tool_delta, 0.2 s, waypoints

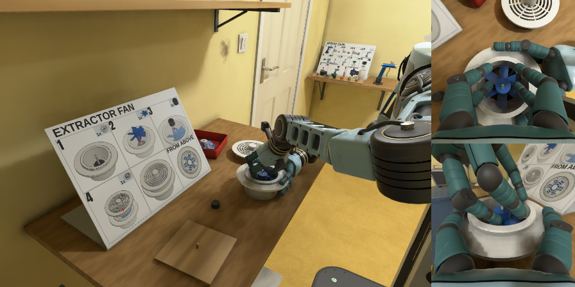R 164 477 734, -80 11 -58, -59 -1 81, 112, tips 20 -68 130, 19 71 129, -19 70 130, -19 -70 129. L 148 450 735, -18 83 53, 95 0 33, 34, tips 19 25 131, 19 -25 131, -19 -26 131, -19 25 131. Base. Camera 520, 1 45 89, 100 -2 0

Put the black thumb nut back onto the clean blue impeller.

R495500501500499500500t498500500i500500500m500501500r500500500 L508498483500498495499t500500500i500500500m500500500r500500500 B500500500
